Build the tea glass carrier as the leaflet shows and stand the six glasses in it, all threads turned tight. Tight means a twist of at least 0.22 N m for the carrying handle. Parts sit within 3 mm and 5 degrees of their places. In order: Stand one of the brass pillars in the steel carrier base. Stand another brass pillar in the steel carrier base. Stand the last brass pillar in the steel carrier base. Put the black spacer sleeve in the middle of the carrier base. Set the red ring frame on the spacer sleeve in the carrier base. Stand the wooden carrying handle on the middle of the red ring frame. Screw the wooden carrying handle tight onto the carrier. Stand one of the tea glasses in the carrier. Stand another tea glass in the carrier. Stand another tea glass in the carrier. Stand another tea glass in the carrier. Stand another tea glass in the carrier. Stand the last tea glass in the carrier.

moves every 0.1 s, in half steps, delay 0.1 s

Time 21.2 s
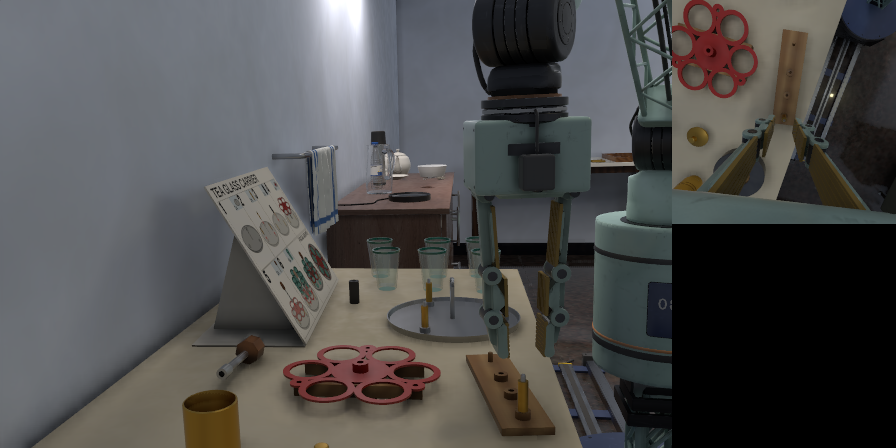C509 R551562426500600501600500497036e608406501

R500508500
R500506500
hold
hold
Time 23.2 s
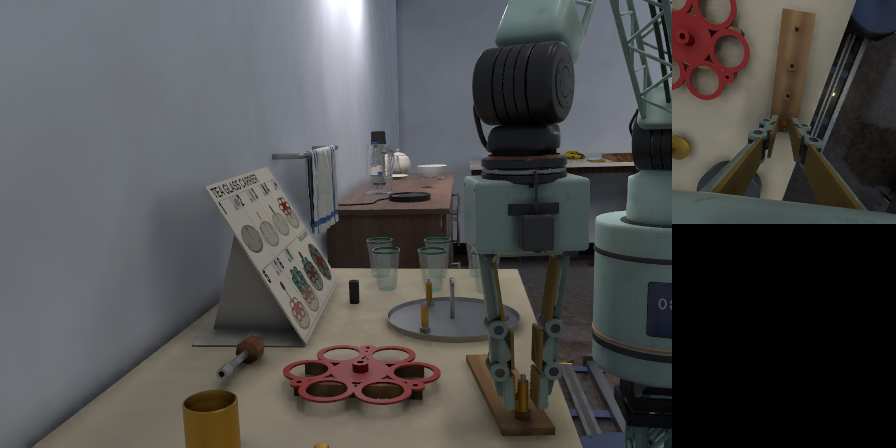C509 R551577426500600500600500497016e604413496

hold
hold
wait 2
R500486500
R501472504
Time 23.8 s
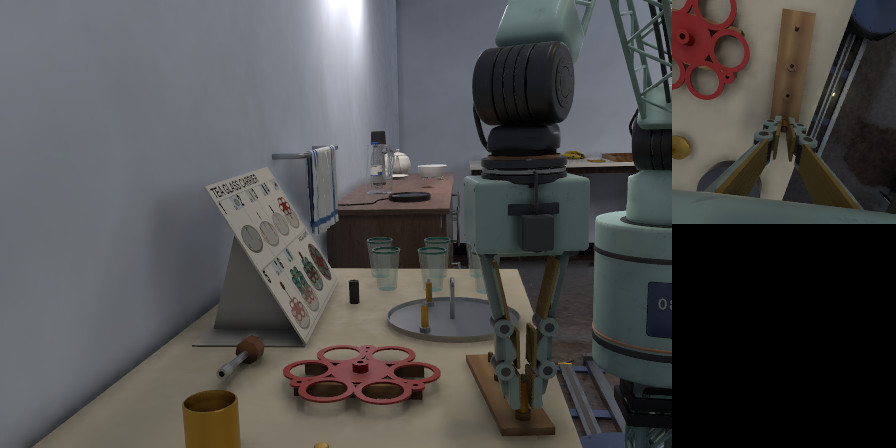C509 R551577426500600500600500497010e604413496

R504460524
R509462546
R514472576
R519486599
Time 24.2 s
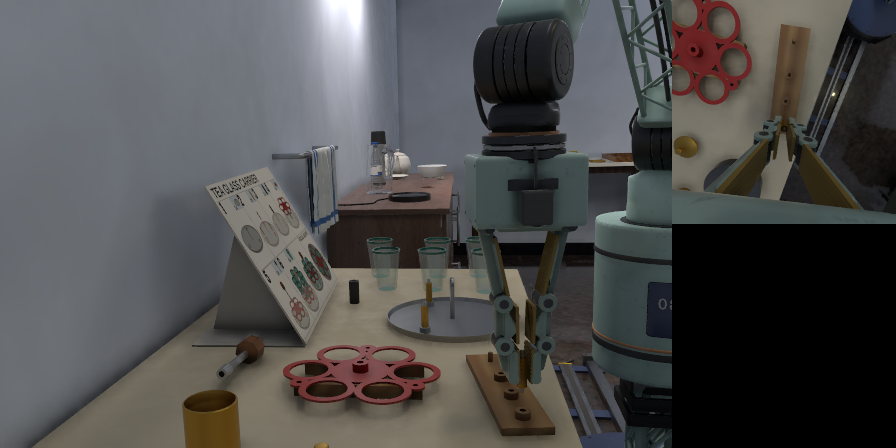C509 R552570431500600499600500497010e607407501

R520494610
R522494612
R522496610
R522496610
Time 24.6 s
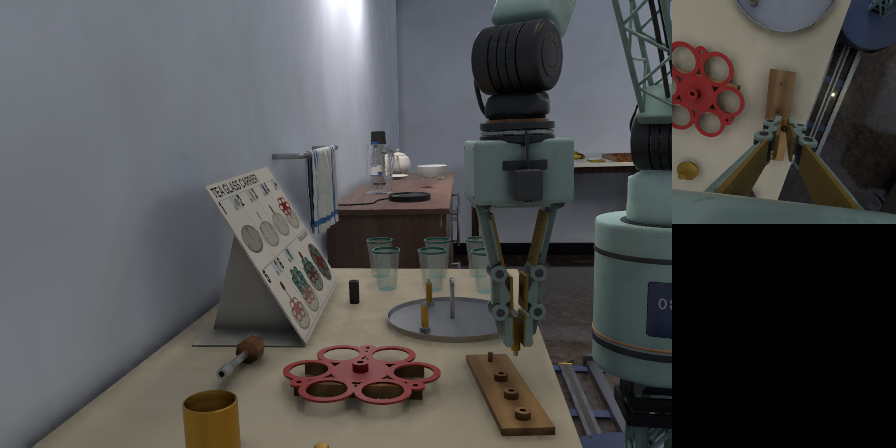C509 R557568453499600498600501497010e609395515

R522494610
R520494610
R522494611
R522496611
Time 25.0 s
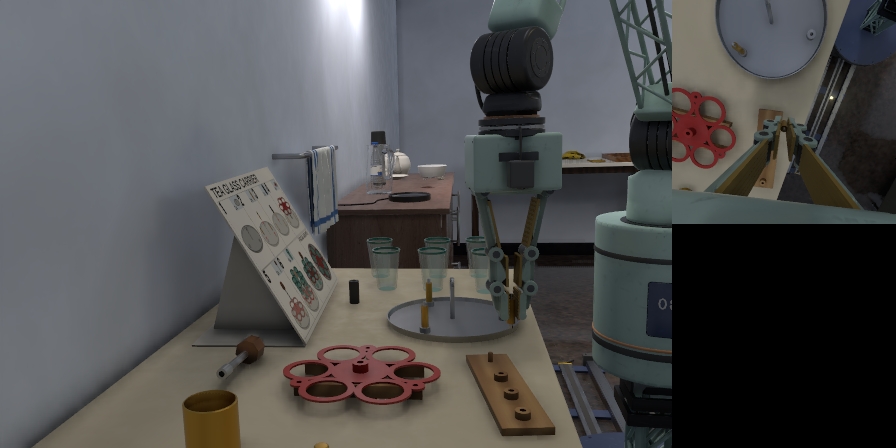C509 R562566477500600498600500497010e611386528

R522494611
R520496610
R520496610
R520498604
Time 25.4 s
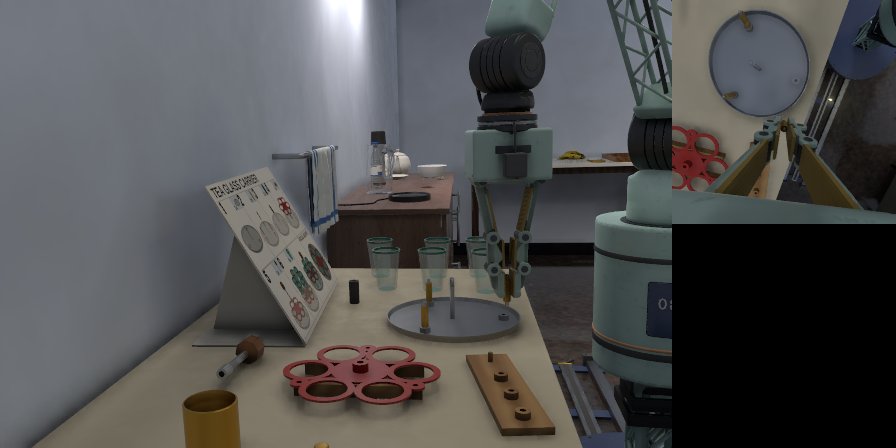C509 R566565501500600498600500497010e613379541

R517508582
R509520554
R504528526
R502526509
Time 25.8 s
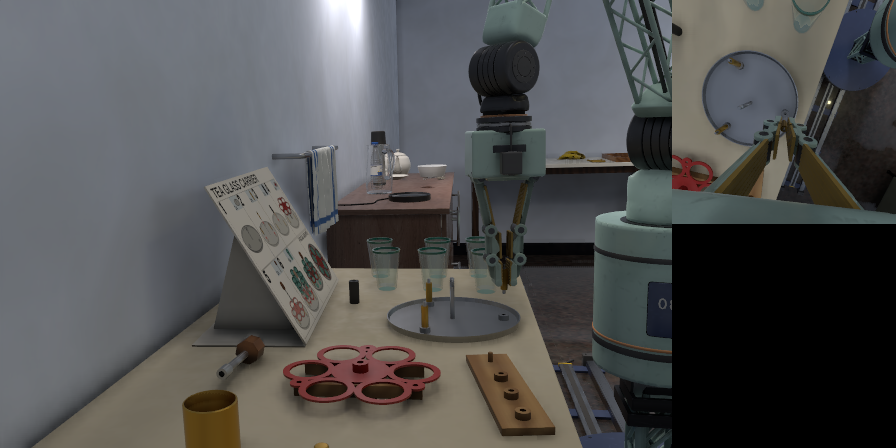C509 R570568520500600498600500497010e611377549

R500518500
R500512500
R500508500
R500506500
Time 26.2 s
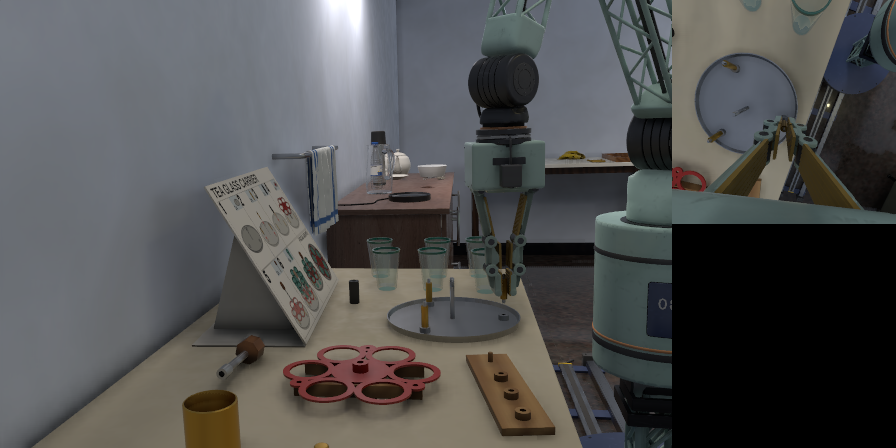C509 R570572521500600500600500497010e608379547

hold
hold
hold
R498508500
R498518500
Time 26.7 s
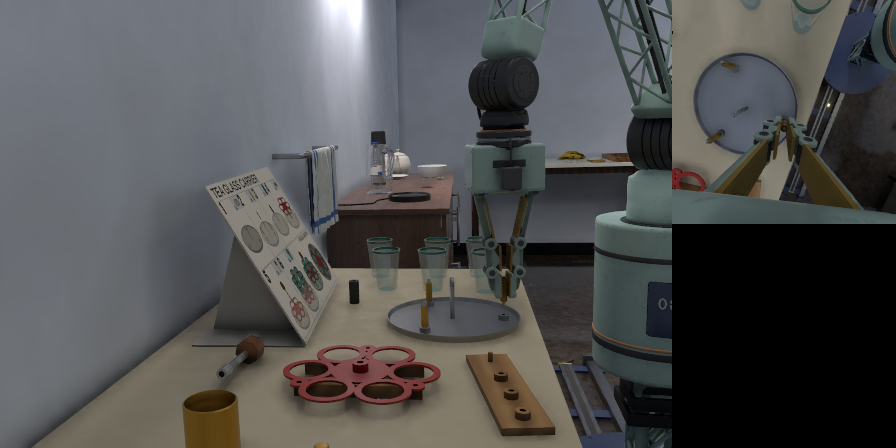C509 R570572521500600500600500497010e608379547

R500524500
R500520500
R500518500
R500514500
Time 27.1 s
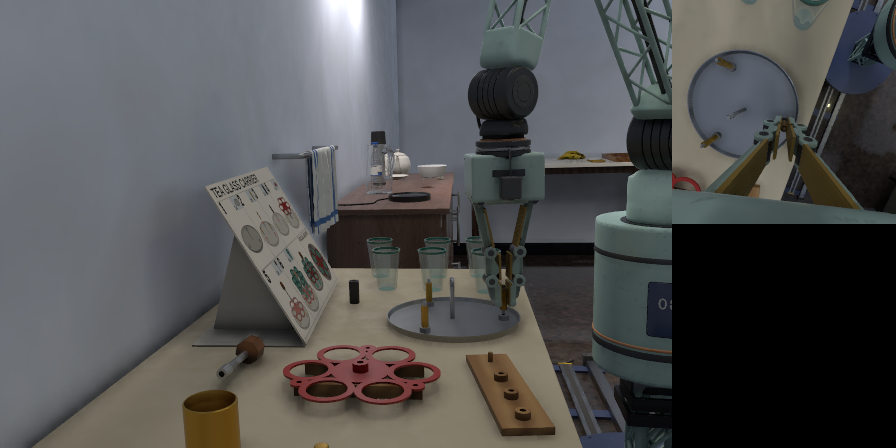C509 R570577520500600500600500497010e604382544

hold
hold
R500502500500500500526
hold
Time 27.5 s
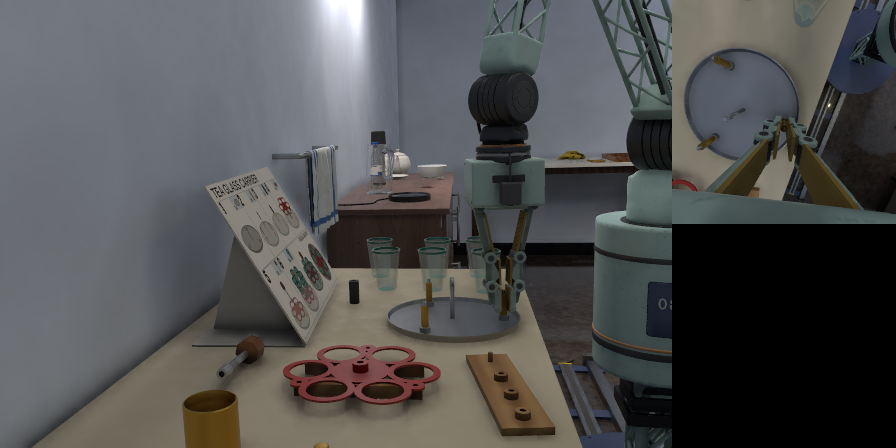C509 R570578520500600500600500497010e603383544

hold
hold
hold
hold
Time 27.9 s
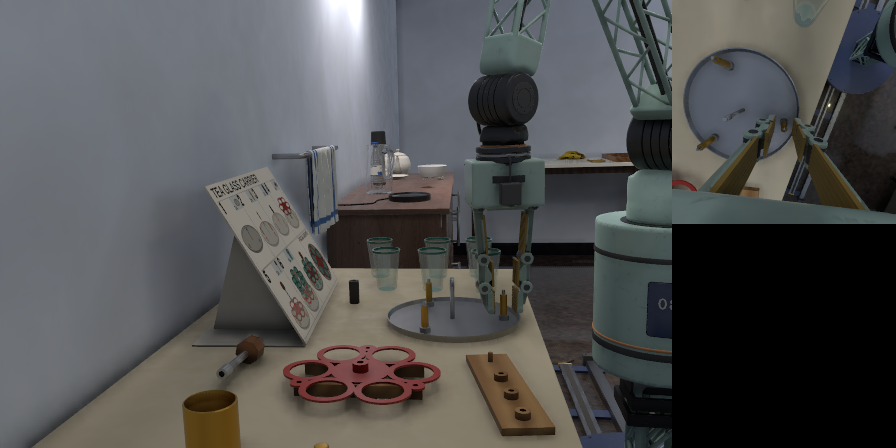C509 R570578520500600500600500497036e603383544

hold
hold
R500486500
R500468500
R498442501
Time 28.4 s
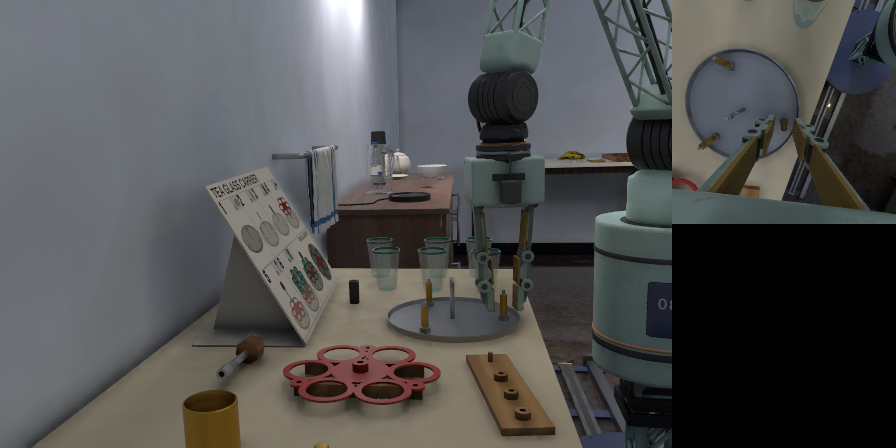C509 R570576520500600500600500497036e604382544

R493426504500500500507
R470428520
R444446536
R418474548
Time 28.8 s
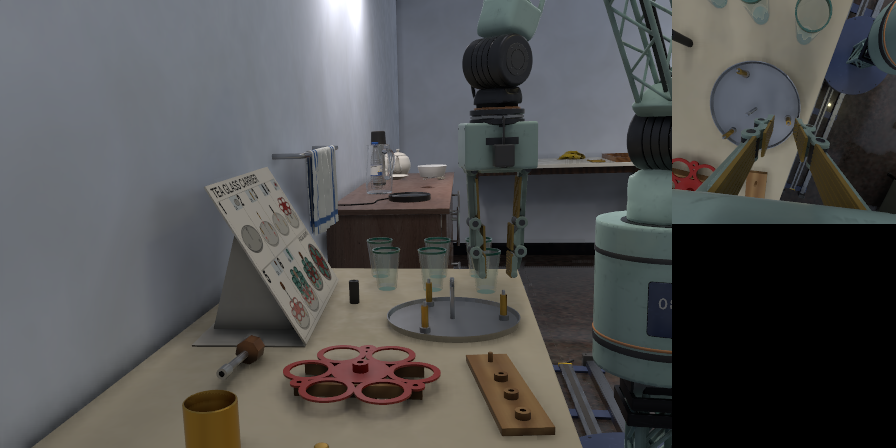C509 R566562523500600499600500497043e614374553

R408494556
R403506559502502500500
R405504559
R403504561
